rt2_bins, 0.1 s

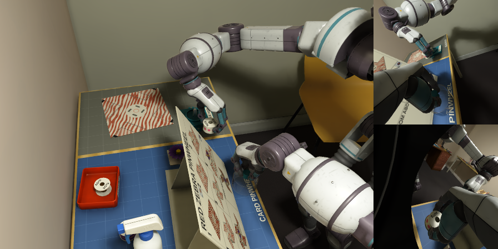R 536 -318 114, 0 -1 -100, -41 91 -1, 43, tips 22 26 153, 30 90 154, 6 88 154. L 542 -68 87, 0 0 -100, -9 100 0, 11, tips 22 -43 153, 30 -75 154, 6 -75 154. Base. Camera 1068 479 986, -35 -65 -68, -88 48 -1

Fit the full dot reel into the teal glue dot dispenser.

0 127 115 128 128 126 116 195 128 128 128 128 128 128 128 128 128 128 128 128 128 128 128 255 128 128 128 128 128 128 128 128 128 128 128 128
